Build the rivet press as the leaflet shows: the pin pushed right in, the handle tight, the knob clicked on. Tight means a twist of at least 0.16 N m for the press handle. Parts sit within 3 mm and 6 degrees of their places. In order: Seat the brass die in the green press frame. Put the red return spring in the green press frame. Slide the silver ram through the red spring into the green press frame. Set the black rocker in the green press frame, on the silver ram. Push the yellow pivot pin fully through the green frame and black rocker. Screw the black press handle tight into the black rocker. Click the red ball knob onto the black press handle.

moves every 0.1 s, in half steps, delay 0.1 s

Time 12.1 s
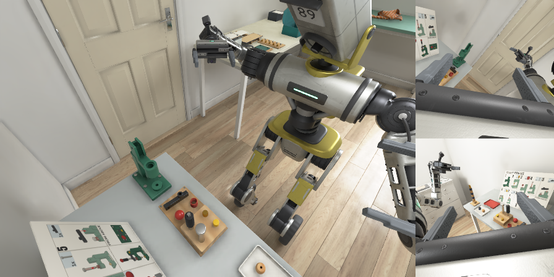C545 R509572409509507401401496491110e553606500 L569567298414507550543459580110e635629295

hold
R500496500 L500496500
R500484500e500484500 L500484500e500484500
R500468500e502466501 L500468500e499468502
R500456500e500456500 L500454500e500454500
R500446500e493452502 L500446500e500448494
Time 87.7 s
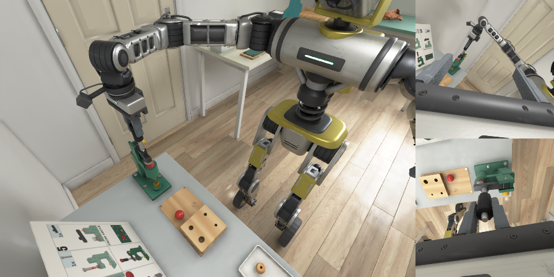C545 R451598357500600500425500566025e472553425 L569541297414507550543459580110e635602295

R498500501500550500504e501492504
R498500501500588500500
R498500501500604500500
R499500502502606501500
R500500500502608501500
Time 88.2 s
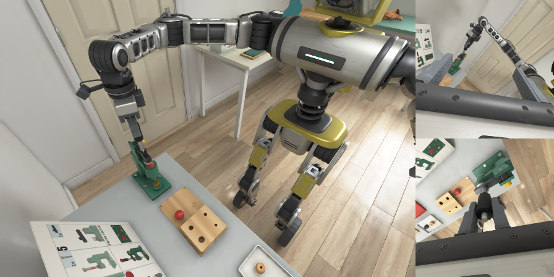C545 R451598357501600500469501595025e472553425 L569541298414507550543459580110e635602295

R500500500502608501500e501494498
R499500502500606500500
R499500502500606500500
R498500501502606501500
R498500499502606501500
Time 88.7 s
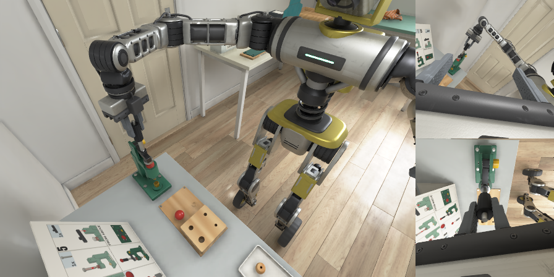C545 R451598357501600500561500579025e472553425 L569541298414507550543459580110e635602295

R498500501499606502500e499498502
R499500502499606502500
R498500501500608500500
R498500501502608501500e501496498
R498500501502606501500
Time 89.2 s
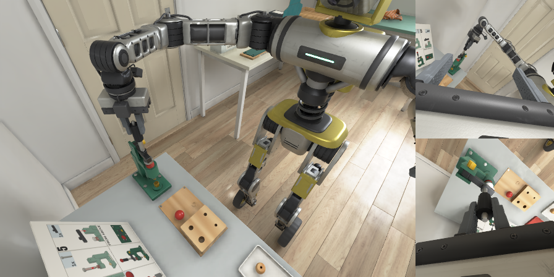C545 R451598357500600500600499494025e472553425 L569541298414507550543459580110e635602295

R498500501502606501500
R498500501500608500500
R498500501501608502500
R498500501501606502500e501494502
R498500501500606500500
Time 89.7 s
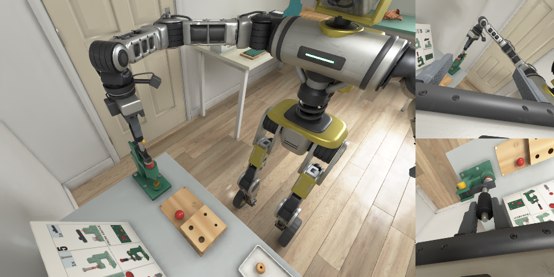C545 R451598357500600500551500414025e472553425 L569541298414507550543459580110e635602295

R498500501500606500500
R498500501500606500500
R498500501502608501500
R498500501502608501500e500498500
R499500502501606502500
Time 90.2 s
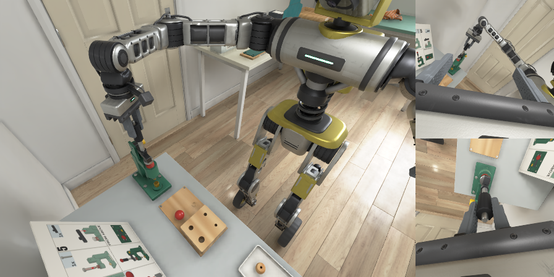C545 R451598357501600500457500410025e472553425 L569541297414507550543459580110e635602295

R499500502501606502500
R498500501500606500500e501496502
R498500501500594500500
R499500502500556500500
hold
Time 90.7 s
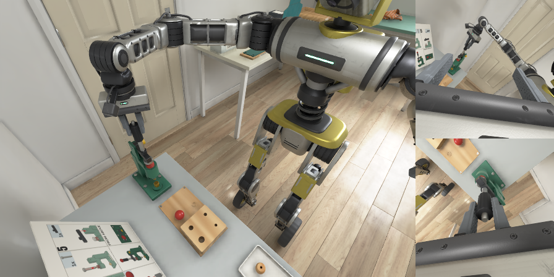C545 R451598357500600500402500481025e472553425 L569541297414507550543459580110e635602295

hold
R498500501502500501511
hold
hold
hold
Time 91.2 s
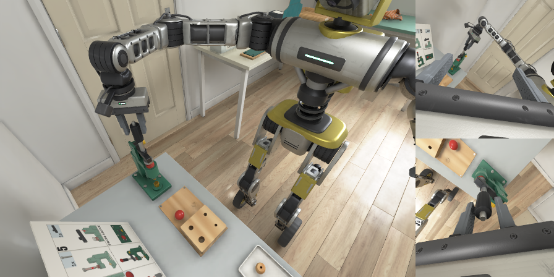C545 R450598357500600500401500490036e472553425 L569541297414507550543459580110e635602295

R502500499500498500500
R502500499500468500500
R500500500500428500500
R500500500500402500500
R500500500500394500500e500494500
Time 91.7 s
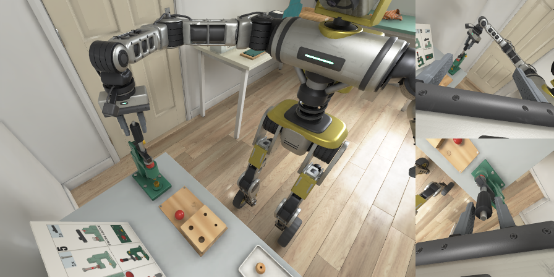C545 R451598357500600500410500457036e472553425 L569541298414507550543459580110e635602295

R500500500500394500500
R500500500500394500500
R500502500500394500500
R500500500500394500500
R500500500500394500500
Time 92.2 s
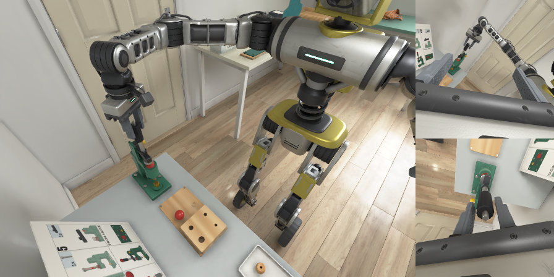C545 R451598357500600500476500403036e472553425 L569541298414507550543459580110e635602295

R500500500500394500500e500494500
R500500500500394500500
R500498500500394500500
R500500500500392500500
R498500499500392500500
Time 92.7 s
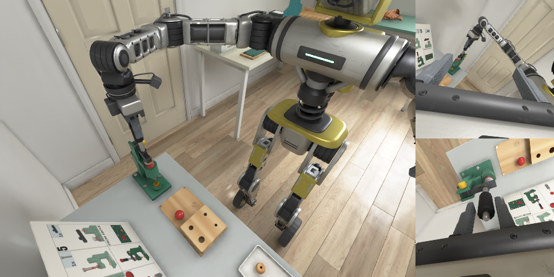C545 R451598357500600500573500432036e472553425 L569541298414507550543459580110e635602295

R500500500500394500500e500496500
R500500500500394500500
R500500500500394500500
R500502500500394500500
R500500500500394500500
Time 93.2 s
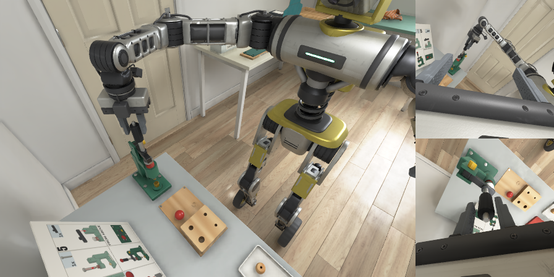C545 R451598357500600500599500513036e472553425 L569541298414507550543459580110e635602295

R500500500500394500500e501496498
R500500500500394500500
R500500500500394500500
R500500500500394500500
R500500500499394502500e500494500
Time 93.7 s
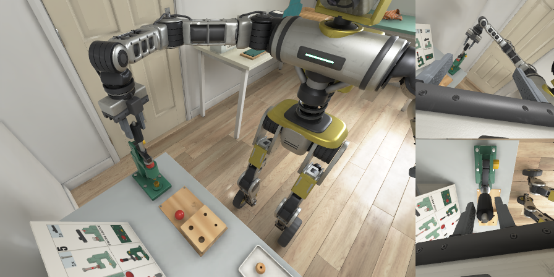C545 R451598357501600500536500593036e472553425 L569541298414507550543459580110e635602295

R500500500499394502500
R500498500500394500500
R500500500500392500500
R500500500500394500500
R500500500500424500500
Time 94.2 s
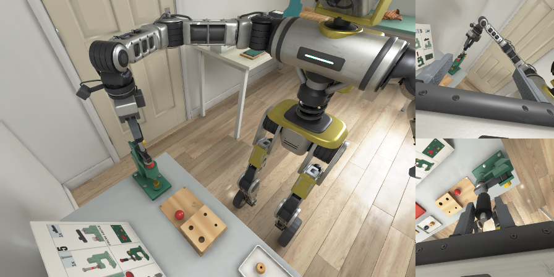C545 R451598357500600500452500588036e472553425 L569541298414507550543459580110e635602295

R500500500500466500500e500494500
hold
R500500500500500500493
hold
hold
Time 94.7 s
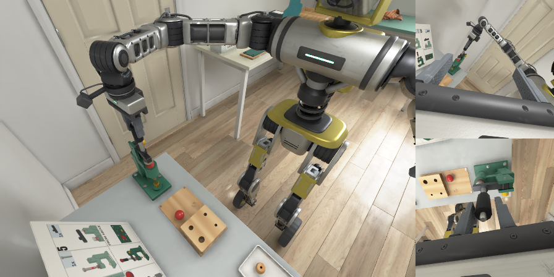C545 R451598357500600500425500566036e472552425 L569541298414507550543459580110e635602295

R500500500500502500493
hold
R498500501500500500493
hold
hold
R499500502500502500504
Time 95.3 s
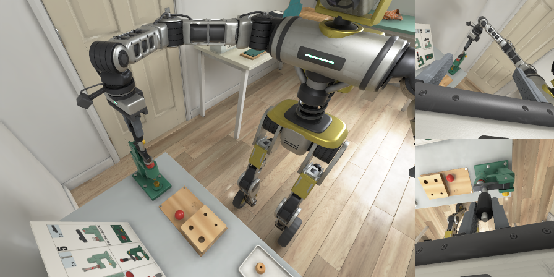C545 R451598357500600500425500566025e472553425 L569541297414507550543459580110e635602295

R499500502500532500500
R499500502500572500500
R498500501500598500500
R498500501500606500500e500496500
R498500499502608501500
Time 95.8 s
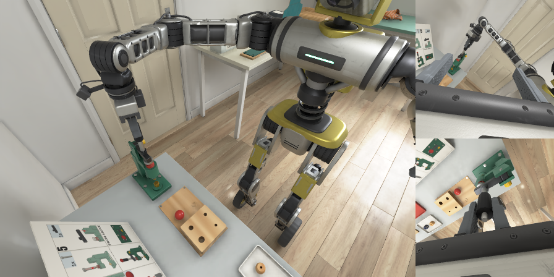C545 R451598357501600500469501595025e472553425 L569541297414507550543459580110e635602295

R500500500502606501500
R499500502501606502500
R499500502499606502500
R498500501500606500500e500494500
R498500501500606500500
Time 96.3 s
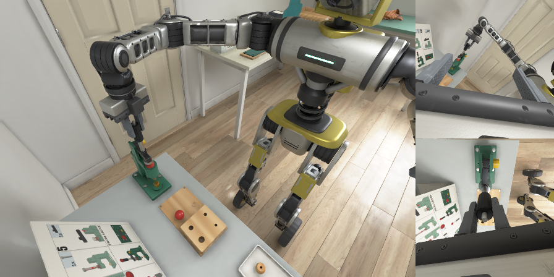C545 R451599357500600500561500579025e472553425 L569541297414507550543459580110e635602295

R498500501500608500500
R498500501502608501500
R498500501502606501500
R498500501501606502500e500498500
R499500502501606502500
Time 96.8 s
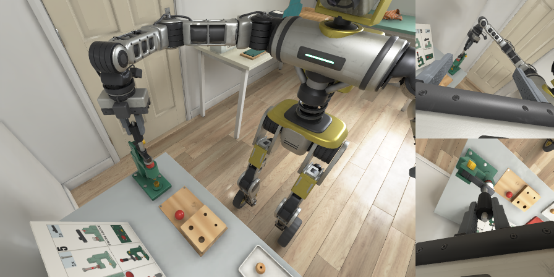C545 R451599357501600500600499494025e472553425 L569541297414507550543459580110e635602295

R498500501500608500500
R498500501500608500500e500496500
R498500501502606501500
R498500501502606501500
R498500501502606501500
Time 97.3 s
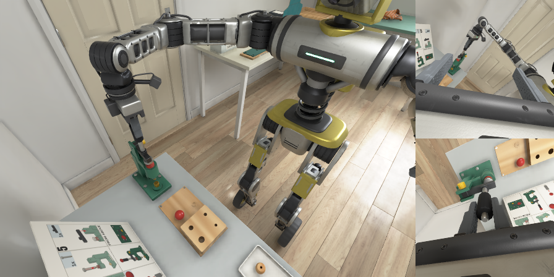C545 R451599357501600500551500414025e472553425 L569541298414507550543459580110e635602295

R499500502501608502500e501496502
R499500502501608502500
R498500501500606500500
R498500501500606500500
R498500501502606501500e501496502
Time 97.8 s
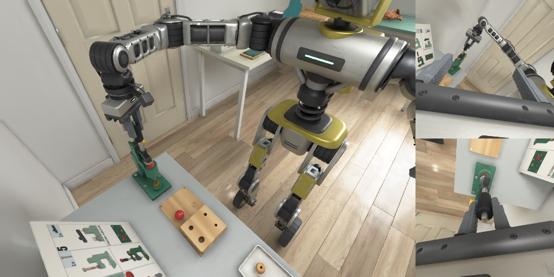C545 R451599357501600500449500414025e472553425 L569541298414507550543459580110e635602295

R498500501502606501500
R498500501502608501500
R499500502501606502500
R499500502501576502500
R498500501500534500500
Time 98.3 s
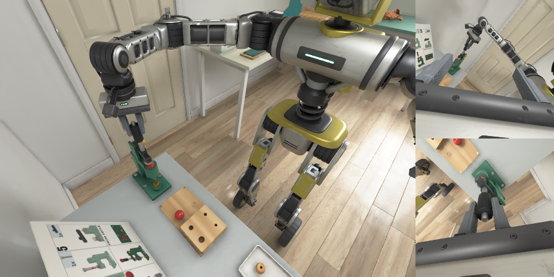C545 R451599357500600500401500486025e472554425 L569541297414507550543459580110e635602295

hold
hold
R499500502501500502511
hold
R500500500500496500500
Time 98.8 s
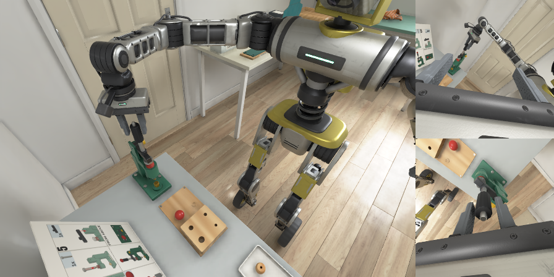C545 R451599357500600500401500490036e472554425 L569541298414507550543459580110e635602295

R500500500500468500500e500494500
R501500498500426500500
R500500500500402500500
R500500500500394500500
R500500500500394500500e500496500
